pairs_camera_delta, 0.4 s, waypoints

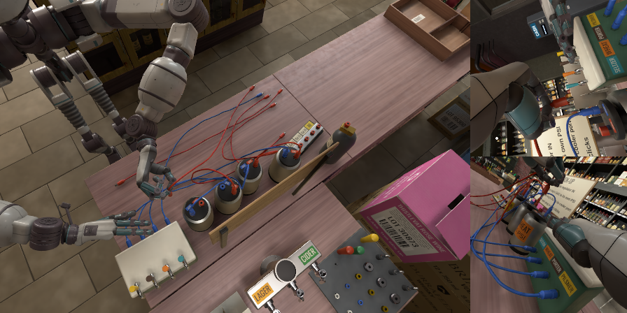R -400 283 987, 43 37 82, 90 -21 -38, 36, tips 73 128 92, 38 178 119, 6 190 126. L -215 121 885, 80 60 0, 50 -67 54, 0, tips 25 -48 133, 28 -64 135, 9 -56 79. Base. Camera 1184, 4 -40 -91

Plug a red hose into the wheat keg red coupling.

R: position x=+0 y=+1 z=-1 rotation rx=+0.0 ry=-0.1 rz=-0.2 thumb thumb_x=-1 thumb_y=+1 thumb_z=+0 index index_x=+0 index_y=-1 index_z=+0 | L: position x=+24 y=+17 z=+4 rotation rx=-0.3 ry=+6.5 rz=+1.0 grip=+1 thumb thumb_x=+2 thumb_y=-13 thumb_z=-7 index index_x=+3 index_y=+13 index_z=-8 middle middle_x=+0 middle_y=+0 middle_z=-1 | base forward=+0 left=+0 turn_left=+0.0
